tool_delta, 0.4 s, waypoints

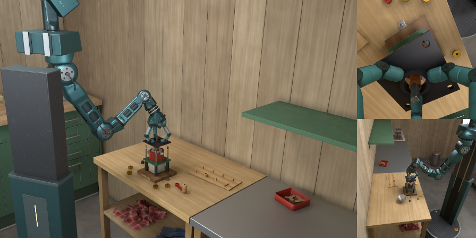R -95 730 1750, 0 100 0, -95 0 31, 38, tips 0 -29 136, 22 13 136, -24 14 136. Base. Camera 1766, 1 33 95, 100 -2 0

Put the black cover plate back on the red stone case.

R500501508500499497485t500508496i490494494m513493493 B500500500
